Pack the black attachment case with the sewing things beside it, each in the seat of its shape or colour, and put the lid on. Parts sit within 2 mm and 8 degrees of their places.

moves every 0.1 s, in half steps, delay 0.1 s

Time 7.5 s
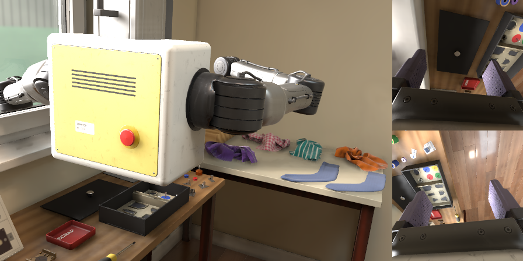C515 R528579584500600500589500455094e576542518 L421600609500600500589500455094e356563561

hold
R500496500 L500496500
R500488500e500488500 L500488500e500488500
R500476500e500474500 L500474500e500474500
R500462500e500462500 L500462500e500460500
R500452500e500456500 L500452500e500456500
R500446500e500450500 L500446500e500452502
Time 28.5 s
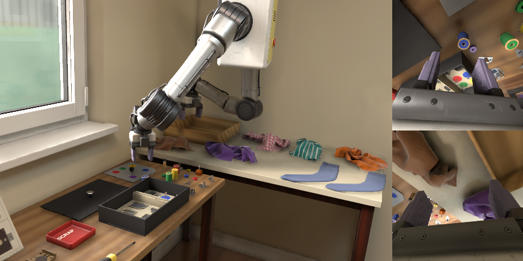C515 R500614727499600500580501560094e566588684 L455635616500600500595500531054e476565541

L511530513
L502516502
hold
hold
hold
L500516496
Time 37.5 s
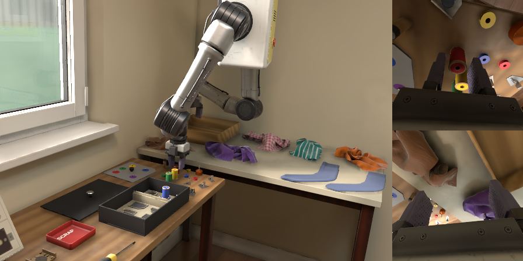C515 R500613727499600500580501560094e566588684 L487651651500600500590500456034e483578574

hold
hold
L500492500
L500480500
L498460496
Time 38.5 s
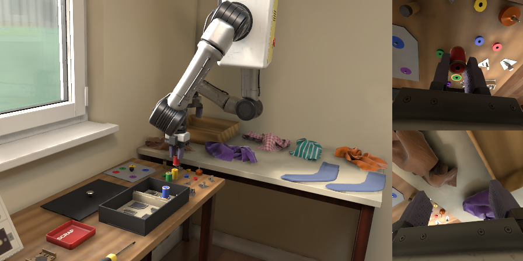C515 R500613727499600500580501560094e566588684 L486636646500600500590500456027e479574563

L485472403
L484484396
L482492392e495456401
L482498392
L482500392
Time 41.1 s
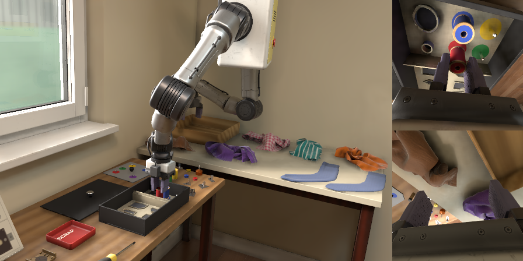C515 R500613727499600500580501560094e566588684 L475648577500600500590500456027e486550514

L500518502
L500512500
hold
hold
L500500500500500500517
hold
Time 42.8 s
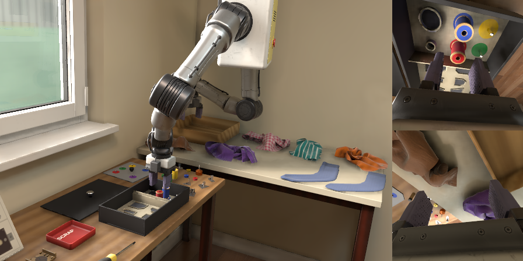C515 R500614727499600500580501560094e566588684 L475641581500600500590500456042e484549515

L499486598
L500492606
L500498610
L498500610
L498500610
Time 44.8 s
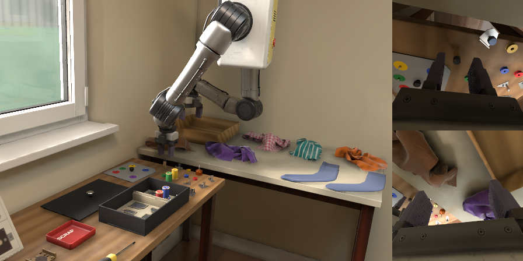C515 R500613727499600500580501560094e566588684 L474645671500600500589500455040e478574593

hold
hold
L500510498
L500522498
L500530500
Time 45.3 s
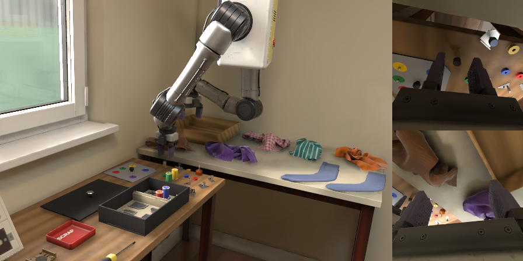C515 R500613727499600500580501560094e566588684 L474648671500600500589500455040e478575594

L500532502500500500484
L500526500
L502518500
L502510500
L500504500
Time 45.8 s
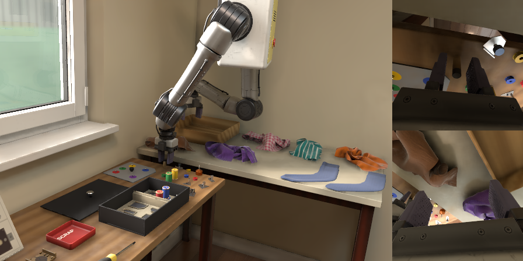C515 R500613727499600500580501560094e566588684 L474653671500600500589500455025e481575596

hold
L500500500500500500476
L500500500
hold
hold
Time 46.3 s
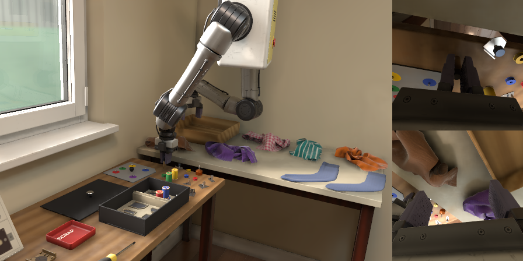C515 R500613727499600500580501560094e566588684 L474654671500600500589500455013e481575596

L500498500
L500486500
L498468498
L497448490
L496436478
L495434460
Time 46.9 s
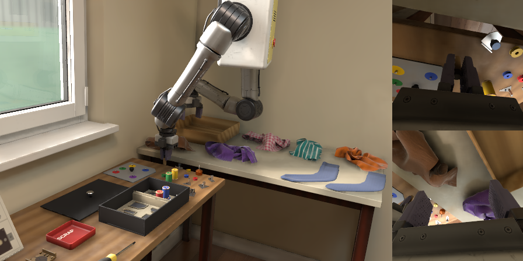C515 R500613727499600500580501560094e566588684 L474646670500600500589500455013e477574590

L492440441
L490454421e472484414
L489466407
L488478397
L486486393
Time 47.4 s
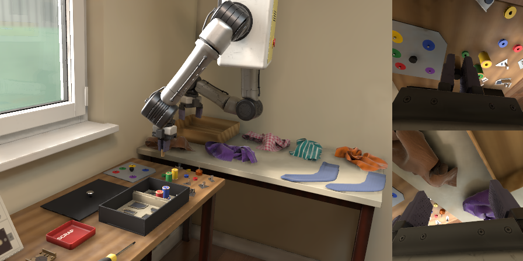C515 R500613727499600500580501560094e566588684 L472633652500600500589500455013e471571569

L486494391
L486498393
L486502393
L486502393
L486502391
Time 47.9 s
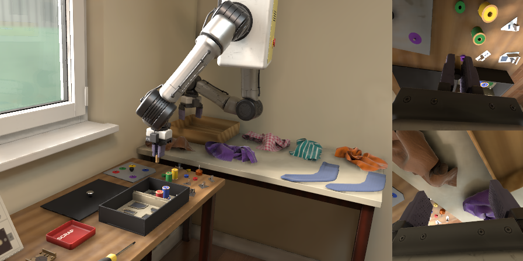C515 R500613727499600500580501560094e566588684 L468632624500600500589500455013e473563543

L486502393
L488506393
L488512395
L488522399
L487532409
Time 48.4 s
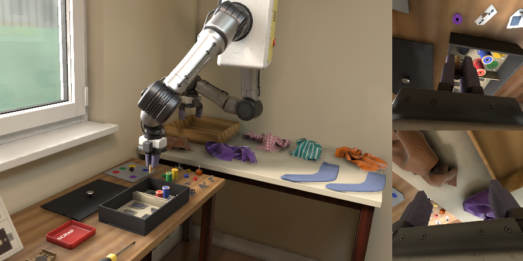C515 R500614727499600500580501560094e566588684 L465634597500600500589500455013e478552522

L491542431
L495548458
L499540482
L500526494
L500510500
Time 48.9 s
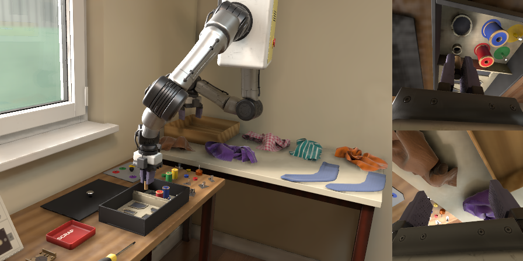C515 R500613727499600500580501560094e566588684 L463644584500600500589500455013e481552519

hold
hold
hold
L500512500
L500522500502498500500
L500526500e497508510
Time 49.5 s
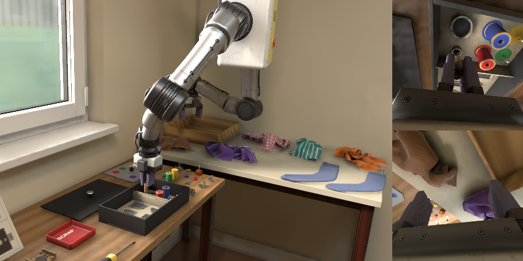C515 R500614727499600500580501560094e566588684 L463646584500600500589500455013e481553520

L500520498
L498516500
L500514500
L500514500
L500512500
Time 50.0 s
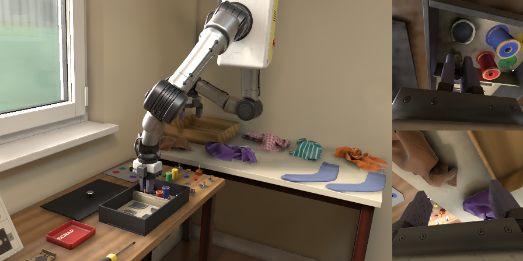C515 R500613727499600500580501560094e566588684 L463651584500600501590500456013e481554522

hold
hold
hold
L500500500500500500517
hold
hold
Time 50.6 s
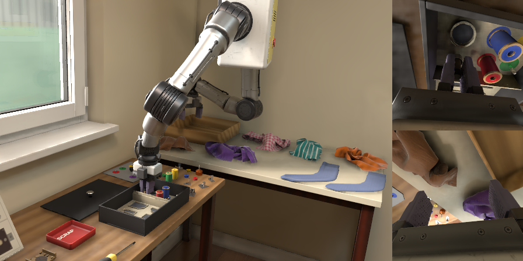C515 R500613727499600500580501560094e566588684 L463652584500600501590500456014e481555522

hold
hold
hold
L500498500
L500486500
L500472500
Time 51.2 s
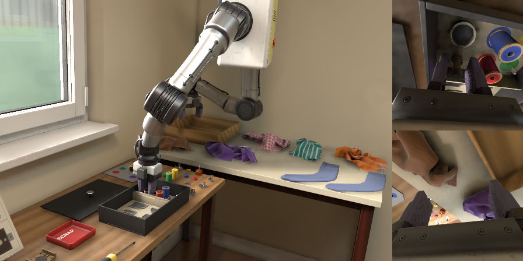C515 R500613727499600500580501560094e566588684 L463652584500600501590500456030e481554522

L500456500
L502448502498500500500
L511452517
L523466536500500500526
L542480559500500500500
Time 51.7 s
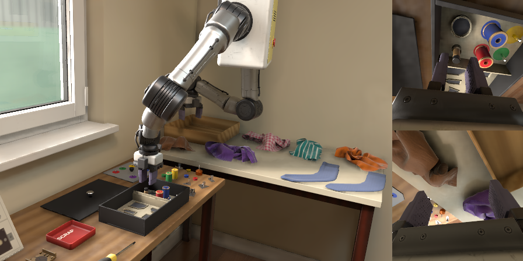C515 R500614727499600500580501560094e566588684 L464641586500600500590500456030e480551519

L554488576
L560494587
L560498587
L562500587
L564502589
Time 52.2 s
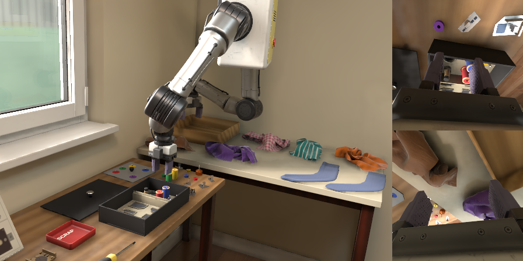C515 R500613727499600500580501560094e566588684 L478638606500600500590500456053e481563532

L562500589
L560500589e510546575
L560500587e512542579
L562502589
L562502587
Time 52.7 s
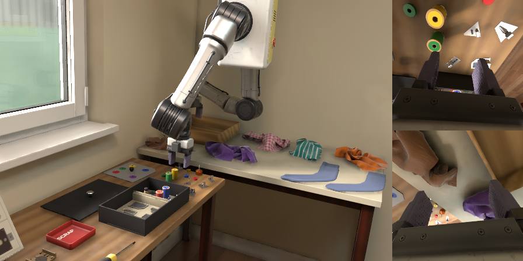C515 R500613727499600500580501560094e566588684 L494638628500600500590500456056e485575551

L562504587
L560508587
L556514582
L547520568
L536524549
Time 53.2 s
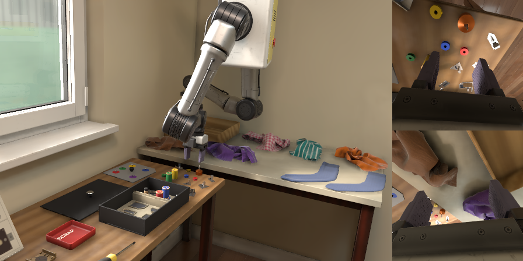C515 R500613727500600500580501560094e566588684 L509641650500600500590500456056e494583572

L518524525
L507520509
L500512500
hold
hold
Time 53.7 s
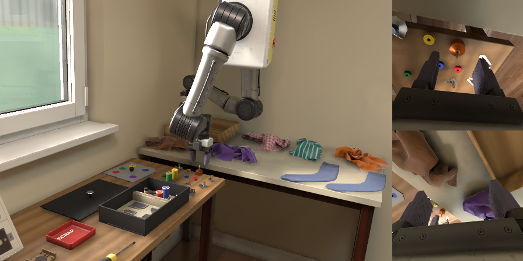C515 R500613727499600500580501560094e566588684 L513645655500600500590500456056e496584576

hold
L500516500
L500532500500502500500
L500546500
L500548500500500500484
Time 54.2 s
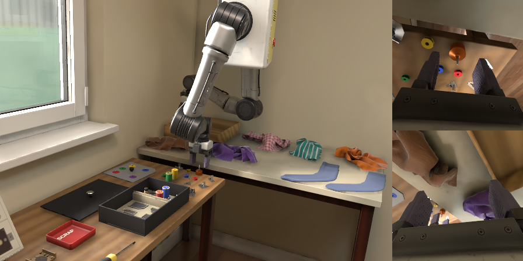C515 R500613727499600500580501560094e566588684 L513651655500600500589500455056e497584577

L500540498
L500528500
L500514500
hold
hold
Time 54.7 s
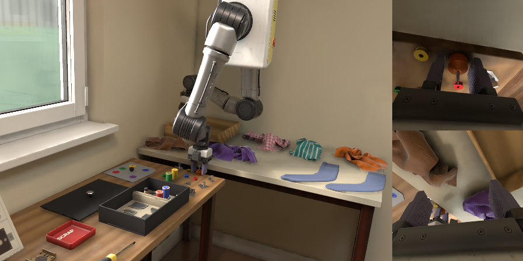C515 R500613727499600500580501560094e566588684 L513657655500600500589500455040e499585579

L500500500500500500460
L500500500
hold
hold
L500492500
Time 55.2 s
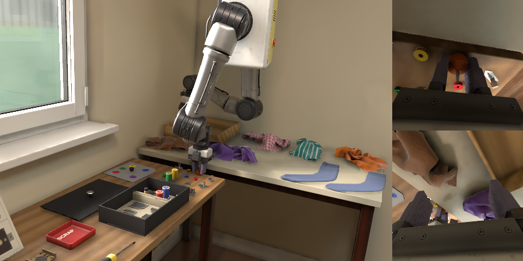C515 R500613727499600500580501560094e566588684 L513657655500600500589500455029e499585579

L500476500
L494454494
L487436483
L474430468e463486457
L464436451
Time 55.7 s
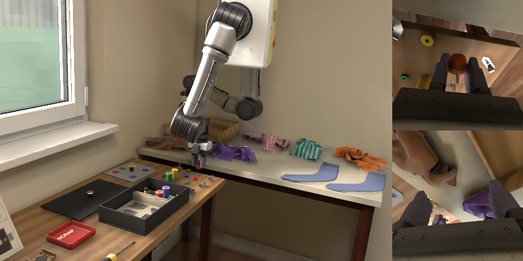C515 R500614727499600500580501560094e566588684 L510645652500600500589500455029e494583573

L451450434
L442464419
L436478411
L433488407
L431494407
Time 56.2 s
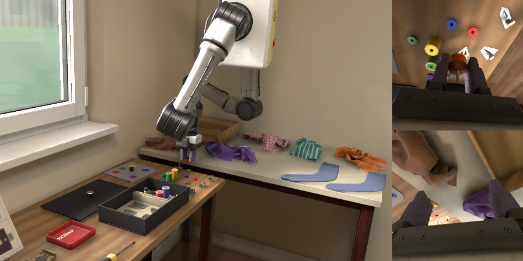C515 R500613727499600500580501560094e566588684 L496637632500600500589500455029e485575552

L433498407
L431500407
L433500405
L433502405
L433506409
